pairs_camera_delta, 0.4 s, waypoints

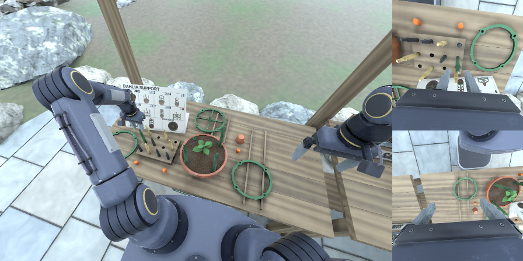R 346 88 449, 0 58 81, -96 -23 16, 110. L -319 -17 874, 0 58 81, -96 -23 16, 36. Base. Camera 900, 0 -58 -81

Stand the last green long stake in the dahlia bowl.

R: position x=+0 y=+0 z=+0 rotation rx=+0.1 ry=+0.0 rz=+0.0 | L: position x=+1 y=+47 z=+65 | base forward=+0 left=+0 turn_left=+0.0
